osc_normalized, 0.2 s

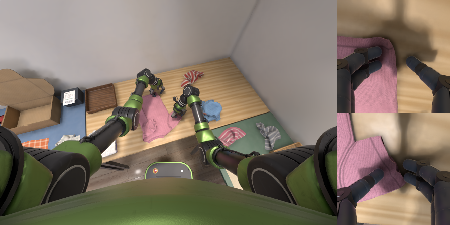R 499 -70 20, 0 0 -100, 53 -85 0, 28, tips 0 -23 145, 12 22 146, -12 22 147. L 688 89 18, 0 1 -100, 34 -94 -1, 36, tips 0 27 146, 12 -26 146, -12 -25 146. Base. Head 0 63. Camera 97 0 853, 45 0 -89, 0 -100 0

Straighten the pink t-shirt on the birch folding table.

[0.002, 0.000, -0.008, 0.000, 0.000, 0.000, 0.55, 0.000, 0.000, 0.000, 0.000, 0.000, 0.000, 0.000, 0.000, 0.000, 0.000, 0.000, 0.000, 0.000, 0.000, 0.000, 0.42, 0.000, 0.000, 0.000, 0.000, 0.000, 0.000, 0.000, 0.000, 0.000, 0.000, 0.000, 0.000, 0.000, 0.000]
